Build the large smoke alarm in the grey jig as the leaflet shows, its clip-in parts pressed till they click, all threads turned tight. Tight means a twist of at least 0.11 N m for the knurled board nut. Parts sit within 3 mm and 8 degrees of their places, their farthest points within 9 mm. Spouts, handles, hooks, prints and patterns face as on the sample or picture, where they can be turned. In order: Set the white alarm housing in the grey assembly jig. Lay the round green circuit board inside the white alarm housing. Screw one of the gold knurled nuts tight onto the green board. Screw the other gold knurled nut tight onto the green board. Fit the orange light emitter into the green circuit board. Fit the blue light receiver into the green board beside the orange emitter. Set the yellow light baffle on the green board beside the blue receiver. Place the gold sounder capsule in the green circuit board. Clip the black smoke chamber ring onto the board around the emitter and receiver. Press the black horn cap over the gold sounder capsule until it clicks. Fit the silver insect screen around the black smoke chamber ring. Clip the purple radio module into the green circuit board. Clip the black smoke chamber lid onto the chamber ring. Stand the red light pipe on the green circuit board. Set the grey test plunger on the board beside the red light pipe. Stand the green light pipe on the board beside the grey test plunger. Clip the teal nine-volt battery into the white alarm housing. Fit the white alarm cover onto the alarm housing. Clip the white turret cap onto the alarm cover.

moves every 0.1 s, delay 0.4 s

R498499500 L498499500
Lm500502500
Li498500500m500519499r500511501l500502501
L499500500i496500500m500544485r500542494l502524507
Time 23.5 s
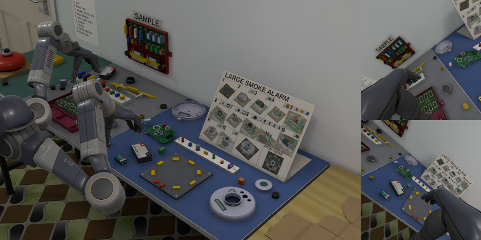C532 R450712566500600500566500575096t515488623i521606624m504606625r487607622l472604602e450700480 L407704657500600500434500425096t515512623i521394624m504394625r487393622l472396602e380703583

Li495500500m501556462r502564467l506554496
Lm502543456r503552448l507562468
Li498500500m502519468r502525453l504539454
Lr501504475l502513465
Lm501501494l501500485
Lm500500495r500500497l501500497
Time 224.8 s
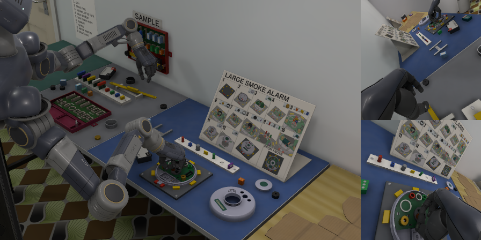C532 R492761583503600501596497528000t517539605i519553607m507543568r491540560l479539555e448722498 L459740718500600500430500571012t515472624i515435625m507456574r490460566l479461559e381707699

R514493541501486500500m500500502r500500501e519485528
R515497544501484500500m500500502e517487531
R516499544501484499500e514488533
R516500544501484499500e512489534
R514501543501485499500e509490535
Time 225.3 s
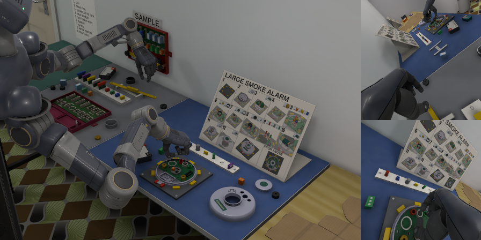C532 R496754595503600502591497541006t517532606i518562608m507543572r490540566l478539559e455717505 L458739718500600500430500571012t515472624i515435625m507456574r490460566l479461559e381707699

R513505539501486499500e506493534
R511509532501488499500
R508511520501493499500
R503511508501497499500
R500508501
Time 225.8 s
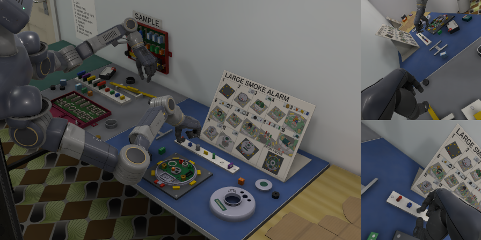C532 R505754620502600502575497566006t517532606i518562608m507543574r490540566l478539559e462710523 L458739718500600500430500571012t515472624i515435625m507456574r490460566l479461559e381707699

hold
R500500499500500500500
hold
R499499499
R499500498
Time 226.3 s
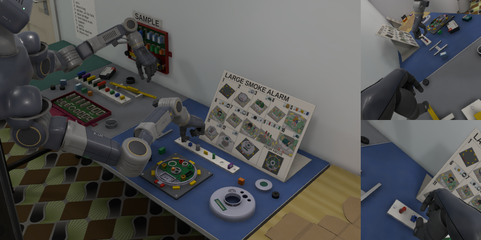C532 R508759627503600503569496573006t517532606i518562608m507543574r490540566l478539559e462710532 L459739718500600500430500571012t515472624i515435625m507456574r490460566l479461559e381707699

R499505498
R499509498
R499511499
R499512499
R499512499
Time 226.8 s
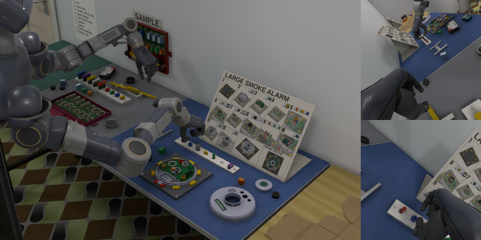C532 R508759627503600503569496573006t517532606i518562608m507543574r490540566l478539559e462710532 L458739718500600500430500571012t515472624i515435625m507456574r490460566l479461559e381707699

R500509499
R499505499
hold
hold
Rt500504500i500495500
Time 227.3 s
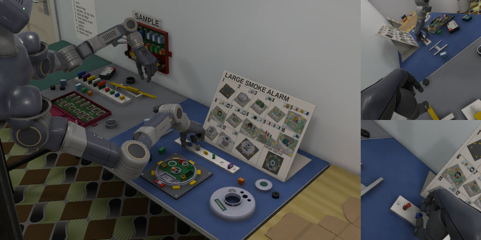C532 R508766627503600503569496573006t517532606i518562608m507543574r490540566l478539559e461713532 L459739718500600500430500571012t515472624i515435625m507456574r490460566l479461559e381707699

Rt500505500
Ri500495500
Rt500499500i500499500
Rt501499499i501497498r500500499
Rt501502498i501495497m500500497r500500497l501501498
R500499498t501505497i501494497
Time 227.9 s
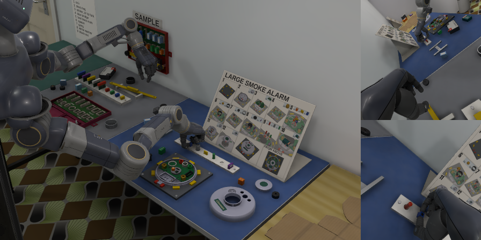C532 R508767627503600503569496573002t517535606i518559608m507543574r490540566l478539559e461713532 L458739718500600500430500571012t515472624i515435625m507456574r490460566l479461559e381707699

R500496498m500500497r500500497l501500497
R499493499t500506497i501495498m500500497r500500497l501500498
R499491499m500500497l500500498
R499491499i501494497m500500497r500500497l500500498e503494500
Rm500500497l500500498e502495500
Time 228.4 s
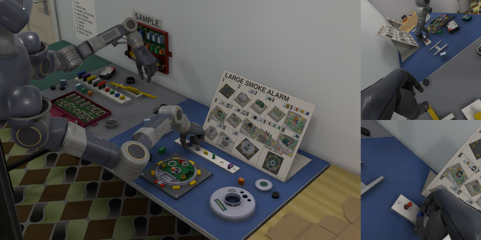C532 R508767627503600503569496573001t518534606i519557607m507543572r490541564l479540558e461713532 L459739718500600500430500571012t515472624i515435625m507456574r490460566l479461559e381707699

hold
Rm500500497r500501497l500501498
hold
R499498499
R499492499m500501498r500501498l500501498
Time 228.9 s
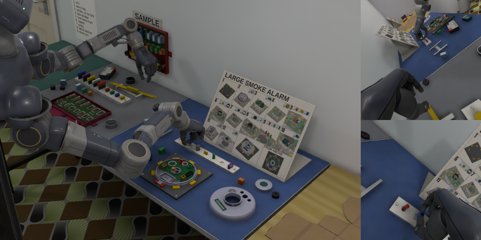C532 R508763627503600503569496573000t517535606i518557608m507544567r490540560l479540555e462711532 L458739718500600500430500571012t515472624i515435625m507456574r490460566l479461559e381707699

R499485497
R497479490
R495476481r499502499
R491481467e500497468
R488489455e495502457
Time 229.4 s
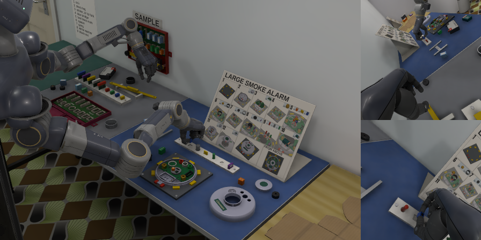C532 R508761627503600503569496573001t517535606i518557608m507544564r490542557l478541552e462711532 L459739718500600500430500571012t515472624i515435625m507456574r490460566l479461559e381707699

R486496449500501499500e488509453
R485499449e484510454
R485501449e480509456
R486502450500501500500e477509458
R487507454
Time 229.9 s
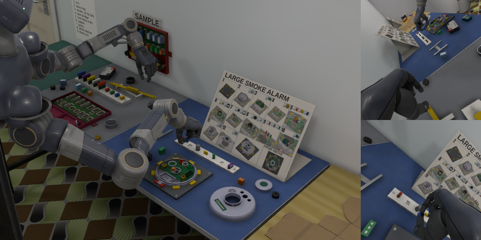C532 R504752611504600503569495572001t517535606i518557608m507545563r490543556l478541551e462710518 L459739718500600500430500571012t515472624i515435625m507456574r490460566l479461559e381707699

R489511461
R493514475499500500500
R497514488
R499509496
hold
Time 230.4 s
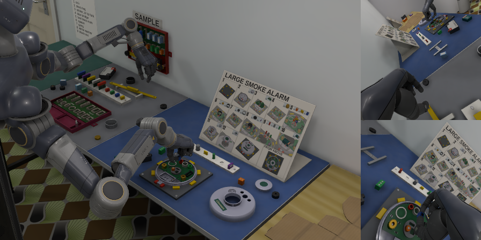C532 R497754585505600504570494571001t517535606i518557608m507545563r490543556l478541551e450716493 L458739718500600500430500571012t515472624i515435625m507456574r490460566l479461559e381707699

hold
hold
R499502500
R498505501500501499500
R498506500
R499506499
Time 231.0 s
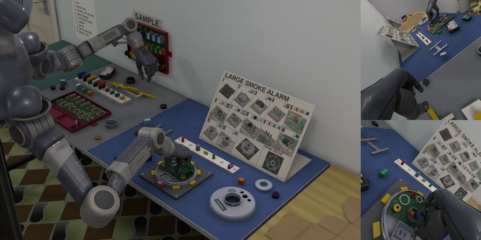C532 R495759581505600503570494571001t517535606i518557608m507545563r490543556l478541551e444719488 L459739718500600500430500571012t515472624i515435625m507456574r490460566l479461559e381707699

R499506499
R499505499
R499503499
hold
hold
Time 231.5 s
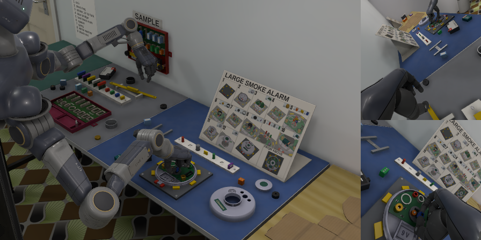C532 R495761581506600503571494570001t517535606i518557608m507545563r490543556l478541551e443721489 L458739718500600500430500571012t515472624i515435625m507456574r490460566l479461559e381707699

hold
Rt501503499i501497499
Rt501500500i500499500
Rt500498500i500502500
Rt500497501i500503500
Rt500498500i500502500
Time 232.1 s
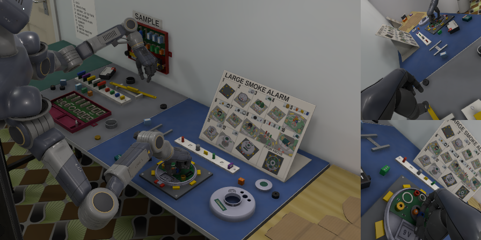C532 R495763581506600503571494570001t517535606i518557608m507545563r490543556l478541551e442721489 L459739718500600500430500571012t515472624i515435625m507456574r490460566l479461559e381707699

Rt500499500
R500497499
R500494499500500501500
R500492499500500502500t500501500i500502500m500499504r500499502l501499502e506492500
R499492499500500503500m500499506r500498506l501498505e507491500
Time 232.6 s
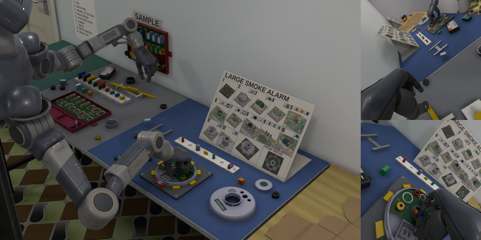C532 R495763581506600503571494570005t518533606i519559608m507545563r490543556l478541551e442721489 L458739718500600500430500571012t515472624i515435625m507456574r490460566l479461559e381707699

R499494499m500500506r500498504l500499504
Rm500500506r501497504l500499503
Rm499500505r501498504l500500502
Rt500504501i500496500m499500505r500499506l501499504
Ri500495500
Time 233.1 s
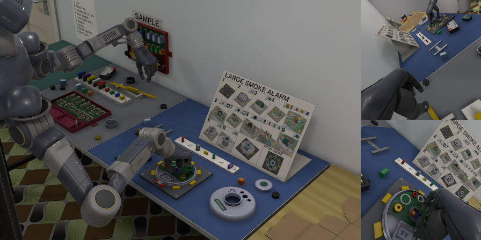C532 R495760581503600503571496570004t518533606i518561608m507543567r490542559l479540554e444719489 L459739718500600500430500571012t515472624i515435625m507456574r490460566l479461559e381707699

Ri500495500
Rt500502500i501495500
Ri501495500
Rt500502500i501495500
Rt500502500
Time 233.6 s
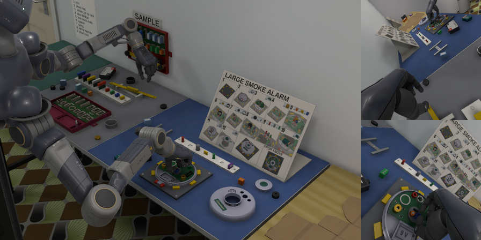C532 R495760581502600503571496570000t518536607i518558608m506544574r490540566l479539559e445718489 L458739718500600500430500571012t515472624i515435625m507456574r490460566l479461559e381707699

Rt500504500
Rt500505499i500499499
R499501499t500502498i500497498m500500499r500501499
R500504499t500502498i500496498m500500497r500501498l500501498
R500505499r500500497
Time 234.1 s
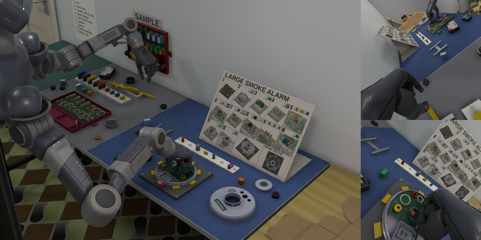C532 R495760581502600503571496570000t518539607i520552609m506544574r490540566l479539559e445718489 L459739718500600500430500571012t515472624i515435625m507456574r490460566l479461559e381707699

R499505499t500502499m500500497r500500497l501500497
R499507499t501504498i501496498m500500497r500500497l500500498
R499509499t501506497i501494497m500500497r500500497l501500498
R499511498m500500497r500500497l501501498
R499513498m500500497r500500497l501501498
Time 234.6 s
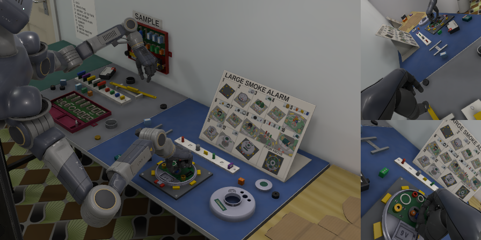C532 R495761581503600503571496570000t517540606i519551607m506544572r490540564l478540557e444719489 L458739718500600500430500571012t515472624i515435625m507456574r490460566l479461559e381707699

Rm500500497l500501498
Rm500500497r500501497l500500498
Rm500500497l500500498
Rl500501498
R498511498i501495499r500501499l500501499
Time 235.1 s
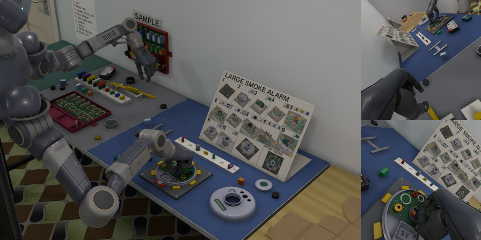C532 R495761581504600504571495570000t517539604i520550606m506544567r490540560l479540554e444720489 L458739718500600500430500571012t515472624i515435625m507456574r490460566l479461559e381707699

R499506498t501503500i500499500m500500501r500500501l500500501
R499500498t500497501i499506501m500500504l501497503
R498494499t500493502i498511502m500500506r500499506l500499504
R498487499l500499504
R499477499e507488499
R499472499m500500502r500500502e509485499
R499476499m500500502r500500502l500500502e508487499
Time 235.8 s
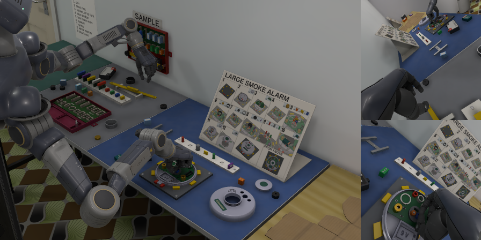C532 R495761581502600503571496571000t518540605i520551606m506544565r490541558l479540553e444720489 L459740718500600500430500571012t515472624i515435625m507456574r490460566l479461559e381707699

R499484499m500500502
R499492499m500500502r500500502
Rm500500502l501500501
Rm500500502l501500501
Rm500500502
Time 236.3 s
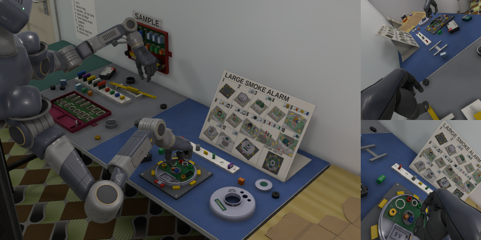C532 R495751581503600503571496570005t517533606i518561608m506544571r490540564l478539557e447714489 L458739718500600500430500571012t515472624i515435625m507456574r490460566l479461559e381707699

hold
Rt501497504i499505506
Rt500485514i497518515
Rt500469518i497534517
Rt498462512i498534509
Rt499470503i500525500
Rt498484499i501512498
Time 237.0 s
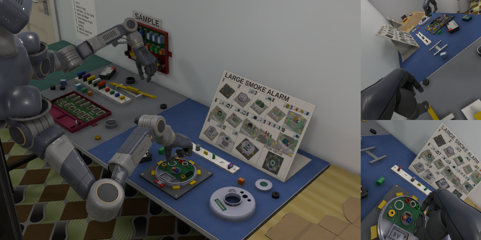C532 R495749581502600503571496570006t518532607i518562609m506544574r490540566l479539559e448713488 L459739718500600500430500571012t515472624i515435625m507456574r490460566l479461559e381707699

Rt499493499
hold
Rt499499500
hold
hold
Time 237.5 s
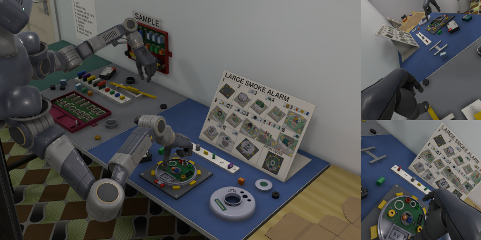C532 R495749581502600503571496570069t517490624i515604624m506544574r490540566l479539559e448713488 L458739718500600500430500571012t515472624i515435625m507456574r490460566l479461559e381707699

R499494496500499500500 L503500492
R499488490500498500500 L508500484
R498487477500496500500 L516501472e505505497
R497489464500494500500t500509502i500491502 L522502462500499500500e507507495
R496492455500492501500t500516502i500483502 L525503455e511510493
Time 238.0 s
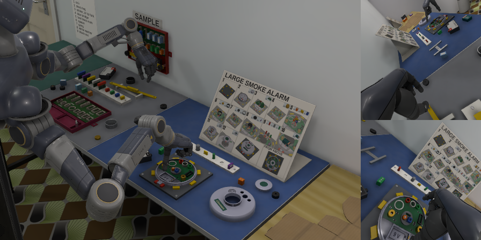C532 R495749581502600503571496570072t515488623i515606624m506544574r490540566l479539559e448713488 L459739718500600500430500571012t515472624i515435625m507456574r490460566l479461559e381707699

R495495451500491501500t500515501i500484501 L526503452e514511491
R495497449499490501500t500511500i500488500 L527504452499500499500e517509491
R495497449499490500500t500509500i500489500 L527503453e518507490
R496497450499490500500t500512500i500488500 L527504454e520505490
R495498450499490501500t500511500i500489500 L527504454e522503489
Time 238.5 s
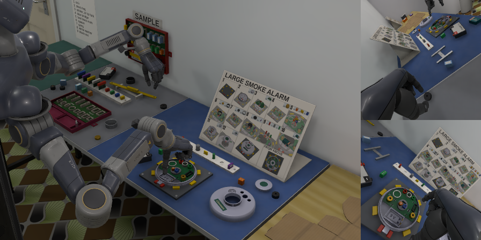C532 R494743567502600503564497577060t515495625i515597626m506544574r490540566l479539559e440711478 L468741703500600500429500571012t515472624i515435625m507456574r490460566l479461559e384711697

R495498450499490501500t500509500i500490500 L527503453500499499500e523502488
R496497450499490500500t500509500i500495500 L527503453e524501487
R495497450499490500500t500498500i500498500 L527504453e526499486
R495498451499490501500t500504499i500493499m500500499r500500499l500500499 L527504454499500499500
R496498454499491500500i499498500m499500500r499500500l500500501 L527503454
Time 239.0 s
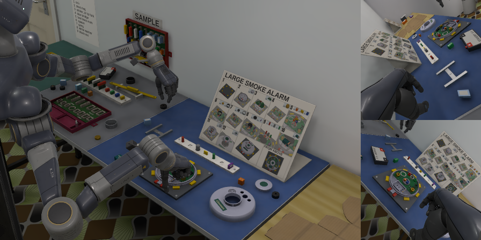C532 R492742539501600502549498587032t515514625i516577626m506544574r490540566l479539559e423710467 L483743677500600500429501571012t515472624i515435625m507456574r490460566l479461559e394714691

R496498459499492500500t500505499i500497499m500500499l500500501 L527503454
R496498470499494500500t500508499i500494499m500500498r500500499l500500499 L527503454500499499500
R497498481499496500500t500500501i500499500m500500501r500500501l500499500 L527503455e528491477
R498499491t500503500i500497500m501500500r500500499l500500499 L526504455
R499499498t500498501i500505501m500500502r500500501l500500501 L526505455499500499500
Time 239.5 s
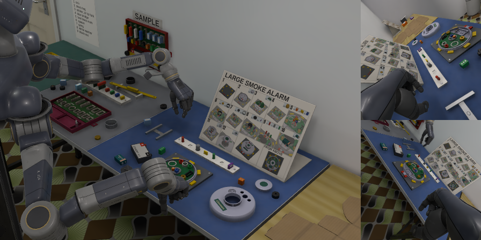C532 R490741512500600501533499595021t515520624i516569625m506544574r490540565l479539559e414709462 L499745651501600499429501570012t515472624i515435625m507456574r490460566l479461559e408714683

L525507457
Rt500499500 L522510462
Ri499501500 L514512475
L506512488
L501507497500499499500
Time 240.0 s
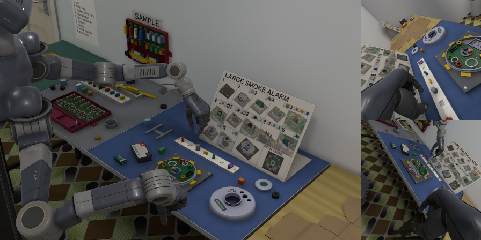C532 R489740503500600500526500596016t515524624i516567625m507543574r490540565l478539559e413708461 L514748625501600498428502570012t515472624i515435625m507456574r490460566l479461559e424710668

L499502500
hold
hold
hold
hold
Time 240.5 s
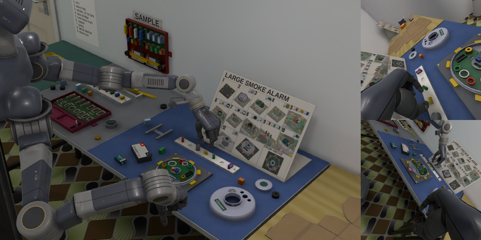C532 R489740503500600500526500596019t515523624i515570626m506543575r490540566l478539560e413708461 L522754613502600498428502570012t515472624i515435625m507456574r490460566l479461559e430709657

R499499502 L498499502
R498499503 L498499503
R498499502
hold
hold
L498504500
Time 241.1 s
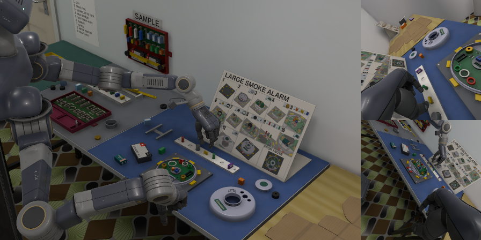C532 R489740503500600500526500596019t515523624i515570626m506543575r490540566l478539560e413708461 L522754613502600498428503569012t515472624i515435625m507456574r490460566l479461559e430709658

L498510500499500499500
L498513500
L498513501499499500500
L499512501
L499509500e501500498
L498505500
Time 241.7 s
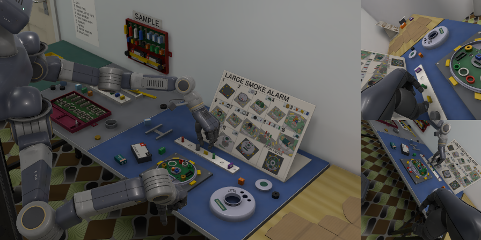C532 R489740503500600500526500596019t515523624i515570626m506543575r490540566l478539560e413708461 L522756613503600498428503569012t515472624i515435625m507456574r490460566l479461559e429710658

hold
hold
Lt500496500i500503500
Li500504500
Lt500496500i500504500
